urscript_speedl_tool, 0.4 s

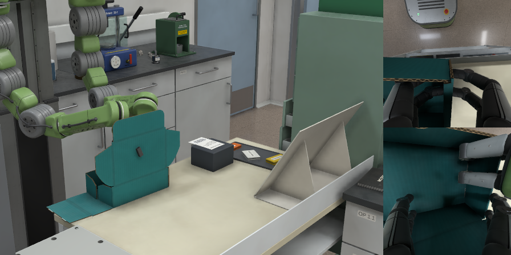R -158 737 1624, 29 94 20, 67 -35 65, 126, tips 18 -74 147, 18 86 140, -18 85 141, -18 -74 146. L -153 774 1731, 0 100 0, 73 0 68, 7, tips 19 12 130, 18 -11 130, -18 -11 130, -18 12 128. Base. Camera 1607, 0 33 94, 100 0 0

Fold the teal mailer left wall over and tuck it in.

speedl(in_tool([0.000, 0.000, 0.001, 0.00, 0.00, 0.00]), a=5) # right
rq_move(0) # right
set_thumb([0.000, 0.000, 0.000]) # right
set_index([0.000, -0.018, -0.001]) # right
set_middle([0.000, -0.026, -0.001]) # right
set_ring([0.000, 0.000, 0.000]) # right
speedl(in_tool([0.000, 0.000, 0.000, 0.00, 0.00, 0.00]), a=5) # left
rq_move(249) # left
set_thumb([0.000, 0.000, 0.000]) # left
set_index([0.000, 0.000, 0.000]) # left
set_middle([0.000, 0.000, 0.000]) # left
set_ring([0.000, 0.000, 0.000]) # left
set_base([0.000, 0.000, 0.000])
